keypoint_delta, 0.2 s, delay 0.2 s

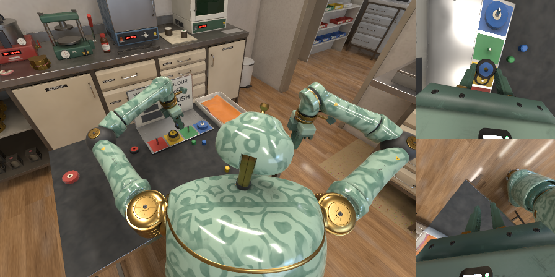R 345 561 578, 0 100 0, 2 0 -100, 22. L -123 607 742, 21 97 13, 55 -1 -83, 41. Base. Camera 691, 1 68 73, 100 -2 0

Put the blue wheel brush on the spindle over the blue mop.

R500500500500500500500500500 L575500547497501506503500497 B500500500
